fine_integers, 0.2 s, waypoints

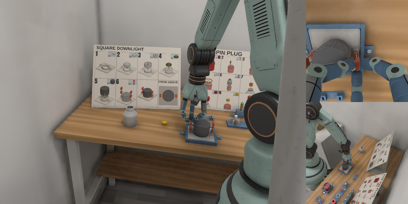R 254 -155 71, 0 0 -100, 100 -2 0, 10, tips 0 -12 145, 12 7 146, -11 6 146. Base. Camera -69 547 497, 53 -73 -43, -79 -61 5
25367,-15463,7126,22453,21947,51,977,0,-1202,14520,1220,706,14605,-1094,614,14616,0,0,0

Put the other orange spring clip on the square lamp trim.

25367,-15463,7626,22456,21948,47,1171,0,-1410,14610,1162,651,14592,-1037,566,14601,-4,2,0
